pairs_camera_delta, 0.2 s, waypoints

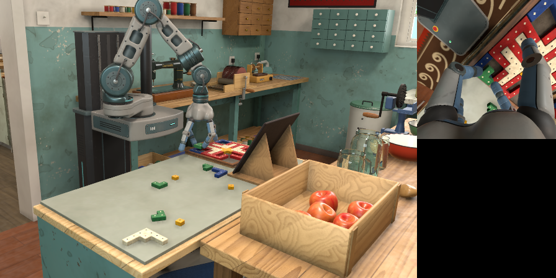R -36 14 1543, -3 96 28, 77 20 -60, 32, tips 0 -24 157, 99 0 155, 0 27 157, -99 0 156. Base. Camera 507, 3 -96 -28

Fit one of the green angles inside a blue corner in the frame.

position x=+9 y=+2 z=+11 rotation rx=+0.3 ry=+0.0 rz=-0.3 grip=-15 thumb thumb_x=+0 thumb_y=+5 thumb_z=-2 index index_x=+0 index_y=+0 index_z=+0 middle middle_x=+0 middle_y=-9 middle_z=-3 ring ring_x=+0 ring_y=+0 ring_z=+0 | base forward=+0 left=+0 turn_left=+0.0
